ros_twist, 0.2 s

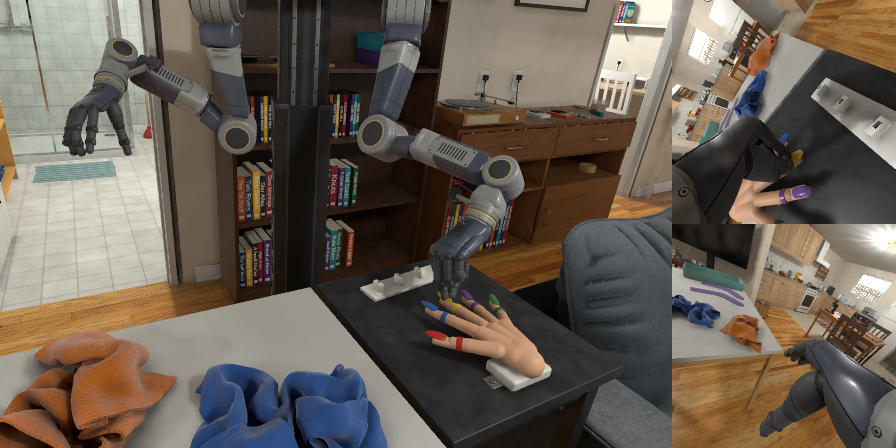R 226 -433 233, 36 15 -92, 87 -42 27, 96, tips 15 -12 123, 21 106 124, 4 106 125, -13 107 122, -28 104 102. L 528 201 48, 25 2 -97, -29 96 -5, 0, tips 15 -39 125, 16 -52 126, 7 -44 74, -10 -40 66, -21 -39 60. Base. Camera 1216 -168 510, -89 19 -41, 18 98 6

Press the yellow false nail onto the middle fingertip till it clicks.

right_twist: {linear: {x: -0.004, y: -0.001, z: 0.000}, angular: {x: 0.00, y: 0.00, z: 0.00}}
right_gripper: {position: 0.096}
right_thumb: {thumb_x: 0.000, thumb_y: 0.000, thumb_z: 0.000}
right_index: {index_x: 0.000, index_y: 0.000, index_z: 0.000}
right_middle: {middle_x: 0.000, middle_y: 0.000, middle_z: 0.000}
right_ring: {ring_x: 0.000, ring_y: 0.000, ring_z: 0.000}
right_little: {little_x: 0.000, little_y: 0.000, little_z: 0.000}
left_twist: {linear: {x: -0.002, y: -0.003, z: -0.036}, angular: {x: 0.00, y: 0.00, z: 0.00}}
left_gripper: {position: 0.000}
left_thumb: {thumb_x: 0.003, thumb_y: -0.009, thumb_z: -0.008}
left_index: {index_x: 0.002, index_y: 0.022, index_z: -0.009}
left_middle: {middle_x: 0.000, middle_y: 0.000, middle_z: -0.016}
left_ring: {ring_x: 0.000, ring_y: 0.000, ring_z: -0.015}
left_little: {little_x: 0.000, little_y: 0.001, little_z: -0.010}
cmd_vel: {linear: {x: 0.000, y: 0.000}, angular: {z: 0.00}}
